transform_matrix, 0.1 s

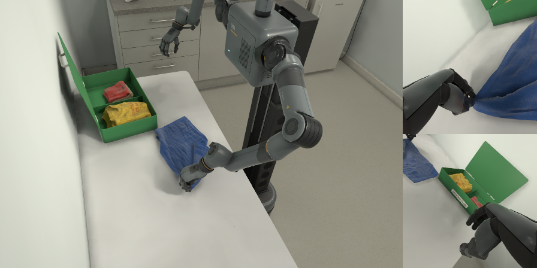R 244 -551 183, 0 0 -100, 94 34 1, 43, tips 17 17 123, 26 77 125, 6 77 125, -15 77 121. L 432 266 51, 0 0 -100, -97 24 0, 0, tips 16 -45 121, 24 -57 125, 6 -51 123, -13 -50 121. Base. Camera 724 977 1106, -30 -65 -70, -93 38 5
right matrix: -0.344 0.939 0.004 0.244 0.939 0.344 0.003 -0.551 0.001 0.005 -1.000 0.183; gripper: 0.043; thumb: 0.017 0.017 0.123; index: 0.026 0.077 0.125; middle: 0.006 0.077 0.125; ring: -0.015 0.077 0.121
left matrix: -0.241 -0.970 -0.003 0.432 -0.970 0.241 -0.002 0.266 0.003 0.002 -1.000 0.051; gripper: 0.000; thumb: 0.016 -0.045 0.121; index: 0.024 -0.057 0.125; middle: 0.006 -0.051 0.123; ring: -0.013 -0.050 0.121
base: 0.000 0.000 0.000

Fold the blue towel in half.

right thumb: 0.017 0.016 0.123
left matrix: -0.231 -0.973 -0.003 0.441 -0.973 0.231 -0.002 0.298 0.003 0.002 -1.000 0.051; thumb: 0.019 -0.056 0.116; index: 0.023 -0.045 0.121; middle: 0.006 -0.050 0.122; ring: -0.013 -0.049 0.121
